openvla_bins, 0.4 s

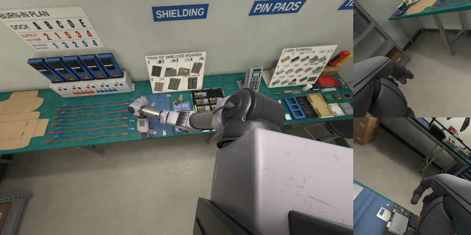R -198 97 903, 1 43 90, 0 90 -43, 30, tips 15 16 109, 24 77 110, 5 44 74, -11 40 66, -27 38 59. L -222 631 490, 0 41 91, 97 22 -10, 96, tips 15 12 123, 26 -105 124, 5 -106 125, -16 -106 122, -40 -102 103. Base. Head -76 66. Camera 900, 0 -41 -91

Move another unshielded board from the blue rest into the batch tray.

112 133 129 129 127 128 78 128 128 128 128 128 128 128 128 128 128 128 128 128 128 128 128 128 128 128 128 128 255 128 128 128 128 128 128 128 128 128 128 128 128 128 128 128 128 128 128 128 128
